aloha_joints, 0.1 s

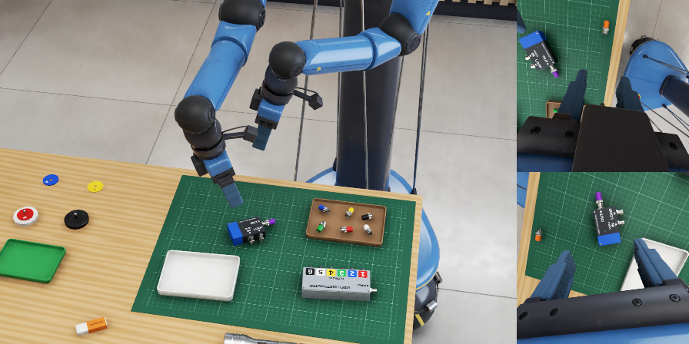R joints -3 40 52 13 -100 57, 623 -141 148, -16 21 -97, 80 60 0, 78. L joints -36 20 88 11 -98 -46, 467 -118 170, 2 -25 -97, -100 -9 0, 42. Torso joints 786. Camera 1842 379 1413, -69 -26 -68, -32 95 -3
[-0.628, 0.350, 1.543, 0.195, -1.716, -0.808, 0.45, -0.049, 0.693, 0.903, 0.221, -1.742, 0.994, 0.83, 0.786]

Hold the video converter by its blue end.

[-0.628, 0.352, 1.554, 0.196, -1.731, -0.805, 0.45, -0.049, 0.696, 0.913, 0.221, -1.754, 0.996, 0.83, 0.764]
